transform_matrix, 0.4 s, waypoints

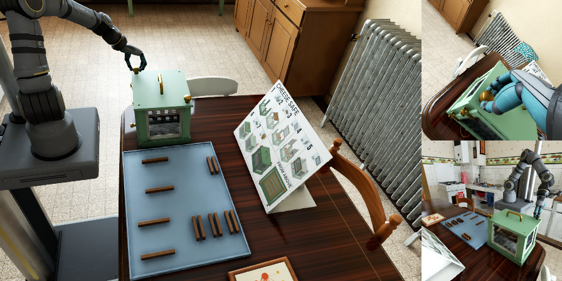R 330 354 227, -1 0 -100, 100 0 -1, 21, tips 12 22 104, 18 56 106, 3 55 105. Base. Camera 311 -773 889, 23 69 -69, 97 -24 8
matrix: -0.002 1.000 -0.006 0.330 1.000 0.002 0.000 0.354 0.000 -0.006 -1.000 0.227; gripper: 0.021; thumb: 0.012 0.022 0.104; index: 0.018 0.056 0.106; middle: 0.003 0.055 0.105
base: 0.000 0.000 0.000

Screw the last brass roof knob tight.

matrix: 0.829 0.559 0.001 0.330 0.559 -0.829 0.002 0.354 0.002 -0.001 -1.000 0.226; gripper: 0.006; thumb: 0.015 0.035 0.101; index: 0.017 0.047 0.103; middle: 0.003 0.052 0.104
base: 0.001 0.001 0.000
